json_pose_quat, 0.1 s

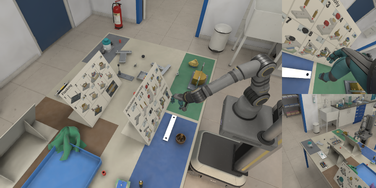R 469 182 143, 0 -1 -100, 85 -52 1, 46, tips 13 10 105, 18 69 106, 4 69 106. Base. Camera 418 862 1032, 24 -59 -77, -93 -37 -1
{"arm": {"position": [0.469, 0.182, 0.143], "rotation": [0.006, 0.872, 0.489, -0.004], "gripper": 0.046, "thumb": [0.013, 0.010, 0.105], "index": [0.018, 0.069, 0.106], "middle": [0.004, 0.069, 0.106]}, "base": [0.000, 0.000, 0.000]}

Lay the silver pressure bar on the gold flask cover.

{"arm": {"position": [0.471, 0.220, 0.133], "rotation": [0.003, 0.814, 0.581, 0.001]}}
